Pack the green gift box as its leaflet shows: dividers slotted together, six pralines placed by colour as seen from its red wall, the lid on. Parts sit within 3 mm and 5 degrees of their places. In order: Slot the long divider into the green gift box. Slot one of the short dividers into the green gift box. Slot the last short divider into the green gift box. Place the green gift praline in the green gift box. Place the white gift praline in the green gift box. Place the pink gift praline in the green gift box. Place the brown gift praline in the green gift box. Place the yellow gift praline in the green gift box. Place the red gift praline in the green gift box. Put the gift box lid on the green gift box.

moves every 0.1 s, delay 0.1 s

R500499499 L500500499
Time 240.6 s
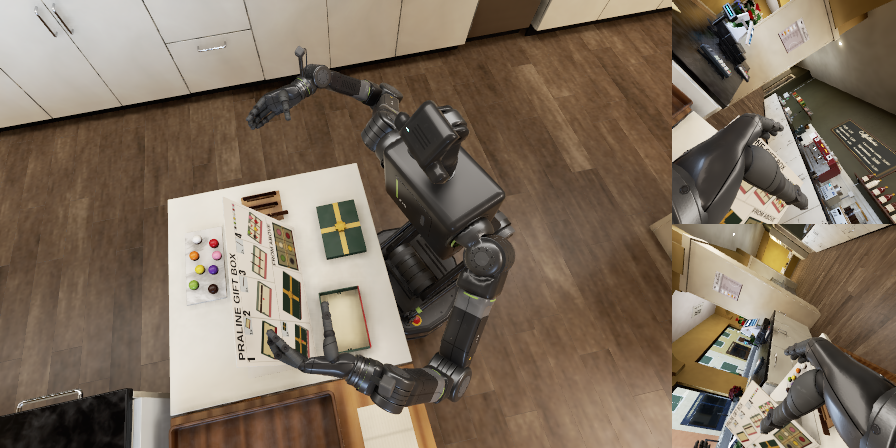C565 R445709435486489402402519512096t515488623i521606624m504606625r487607622l472604602e536759496 L476689288455483587589502546096t515512623i521394624m504394625r487393622l472396602e563764267

L508498500499499501500
L521495500497498502500
L537491501495496503500
L549489501493494504500
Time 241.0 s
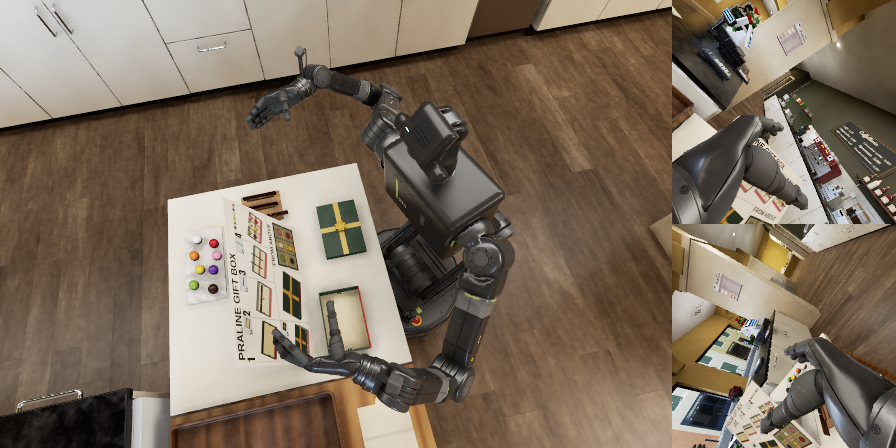C565 R445709435486488402402519512096t515488623i521606624m504606625r487607622l472604602e536759496 L480688288453484587588505548096t515512623i521394624m504394625r487393622l472396602e565764267

L555487502492493505500
L557487502492493505500
L556487503492494505500
L555488502492494505500e531502500
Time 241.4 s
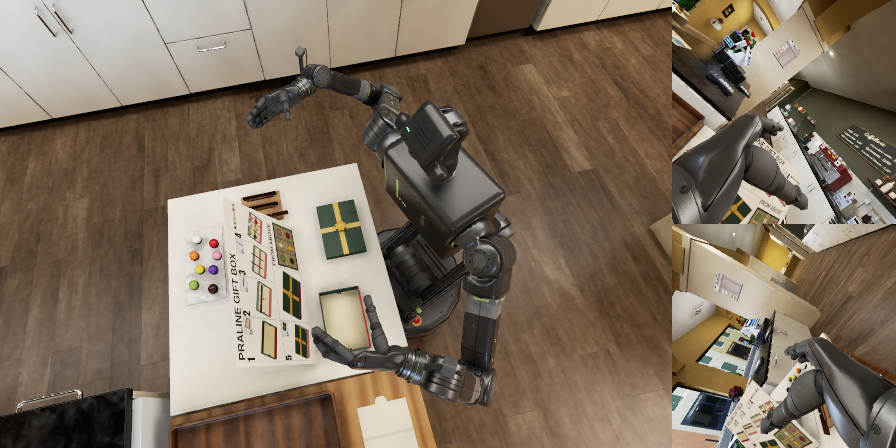C565 R446709435486488402402519511096t515488623i521606624m504606625r487607622l472604602e536759496 L500683289446490583582515555096t515512623i521394624m504394625r487393622l472396602e579764264

L549489502493495505500
L539491501494496504500
L525494501496498502500
hold
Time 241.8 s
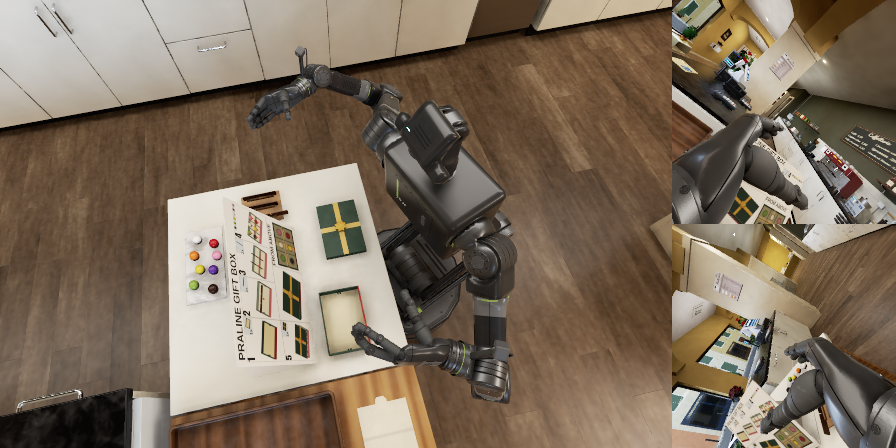C565 R446709435486488402402519511096t515488623i521606624m504606625r487607622l472604602e536759496 L518680291440494580577525559096t515512623i521394624m504394625r487393622l472396602e589764264

hold
hold
hold
hold
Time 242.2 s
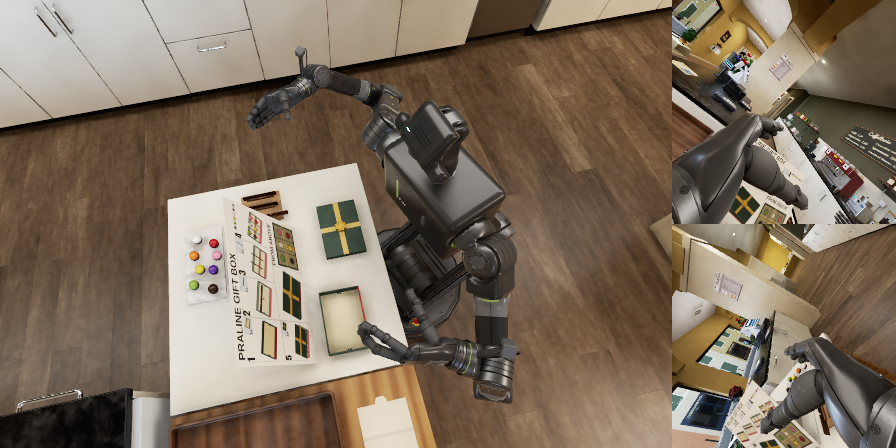C565 R446709435486488402402519511096t515488623i521606624m504606625r487607622l472604602e536759496 L519679291441495580577525559096t515512623i521394624m504394625r487393622l472396602e590764264

L499499498
L499499497
hold
hold
hold
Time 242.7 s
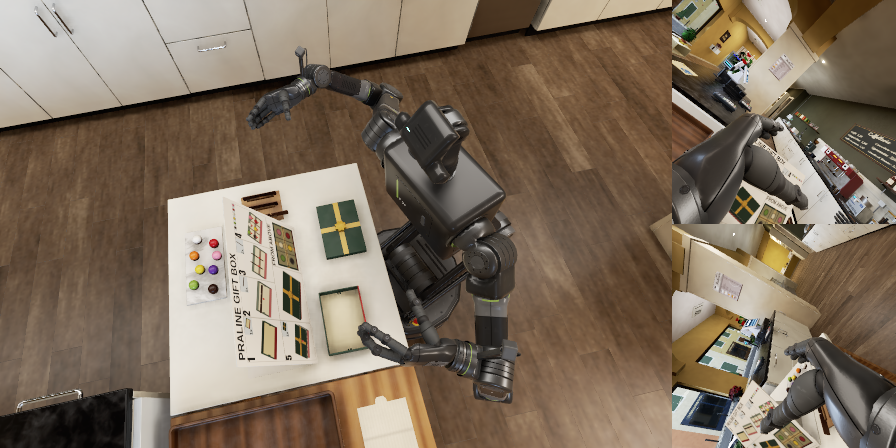C565 R446709435486488402402519512096t515488623i521606624m504606625r487607622l472604602e536759496 L519679290441495580577525559096t515512623i521394624m504394625r487393622l472396602e590764264

hold
R497500499502500501500
R493502497506500504500
R487504495512500508500
R480506493518499512500
R474508492524499516500e474487509
